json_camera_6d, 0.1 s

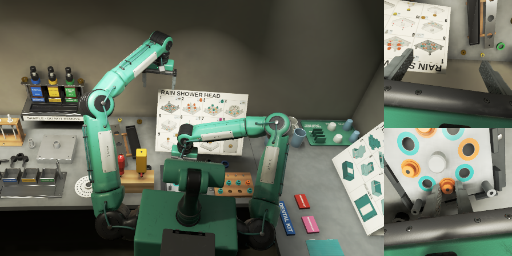R -42 178 1655, -9 72 69, -99 -10 -3, 23. L -140 -183 1563, -9 72 68, -99 -10 -3, 110. Base. Camera 1306, 9 -72 -69
{"right": {"position": [-0.042, 0.178, 1.655], "rotation": [-0.046, 0.685, -0.727, -0.995, -0.097, -0.029], "gripper": 0.023}, "left": {"position": [-0.140, -0.183, 1.563], "rotation": [-0.047, 0.684, -0.728, -0.994, -0.101, -0.030], "gripper": 0.110}, "base": [0.000, 0.000, 0.000]}

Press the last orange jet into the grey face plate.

{"right": {"position": [-0.037, 0.171, 1.648], "rotation": [-0.046, 0.686, -0.726, -0.995, -0.096, -0.028], "gripper": 0.031}, "left": {"position": [-0.140, -0.183, 1.564], "rotation": [-0.047, 0.684, -0.728, -0.994, -0.101, -0.031], "gripper": 0.110}, "base": [0.000, 0.000, 0.000]}
